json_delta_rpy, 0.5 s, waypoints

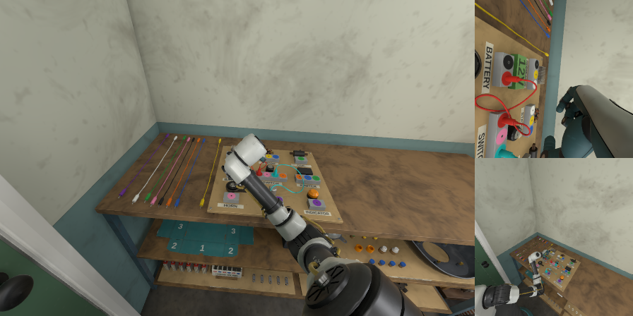R 478 -523 139, -4 -75 -67, 100 -9 4, 26, tips 16 18 107, 16 76 108, 6 43 74, -10 40 66, -22 39 59. Base. Head -41 34. Camera 90 -63 561, 59 -54 -60, -65 -76 4

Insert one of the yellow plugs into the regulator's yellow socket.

{"arm": {"position": {"x": 3.9, "y": 25.5, "z": -5.4}, "rotation": {"roll": 7.1, "pitch": 0.9, "yaw": 2.6}, "grip": 0.44, "thumb": {"thumb_x": -1.1, "thumb_y": -11.3, "thumb_z": 13.0}, "index": {"index_x": -1.0, "index_y": 10.9, "index_z": 13.9}, "middle": {"middle_x": 0.0, "middle_y": 0.4, "middle_z": -0.9}, "ring": {"ring_x": 0.0, "ring_y": 0.0, "ring_z": -0.4}, "little": {"little_x": 0.5, "little_y": 0.4, "little_z": -0.3}}, "base": {"forward": -0.1, "left": -0.1, "turn_left": 0.0}}
